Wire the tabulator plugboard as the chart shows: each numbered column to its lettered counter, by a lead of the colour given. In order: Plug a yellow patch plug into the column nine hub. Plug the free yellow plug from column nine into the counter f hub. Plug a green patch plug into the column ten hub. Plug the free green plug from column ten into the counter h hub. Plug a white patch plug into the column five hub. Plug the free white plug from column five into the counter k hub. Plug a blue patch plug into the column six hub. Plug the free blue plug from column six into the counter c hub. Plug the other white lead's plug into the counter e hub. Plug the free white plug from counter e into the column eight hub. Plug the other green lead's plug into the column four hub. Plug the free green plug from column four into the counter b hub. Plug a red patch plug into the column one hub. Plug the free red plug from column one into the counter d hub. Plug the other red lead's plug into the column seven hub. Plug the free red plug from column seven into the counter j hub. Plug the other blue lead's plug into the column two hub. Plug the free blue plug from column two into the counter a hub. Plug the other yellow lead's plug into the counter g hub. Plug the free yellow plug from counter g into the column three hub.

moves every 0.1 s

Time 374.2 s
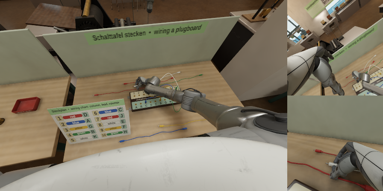C559 R482700394444582488479500598001t518537622i519560623m507548568r489547560e562619312 L502533359500600500518500402074t509510633i516388634m506453580r489456571e423491311 E490559

R500479497t501512497i502489495
R502468496500499499500t501509497i502491496
R503458494501497496500t501511496i502490495e528489508
R503449493503492491500t501512496i502488494e531478518
R504443491504488486500t501513495i502487493
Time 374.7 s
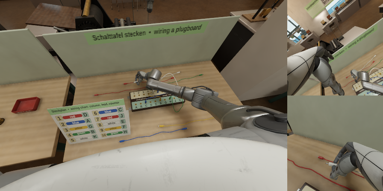C559 R484679392453587488472499596000t518538622i519560623m507548568r489547560e574616313 L502533359500600500518500402074t509510633i516388634m506453580r489456571e423491311 E490559

R504439490505485482500t501513495
R507442486507483480500t501513495
R511448481509481479500t501512496
R516457476511480478500t501512496
R520467471513480478500t501512496e521463515
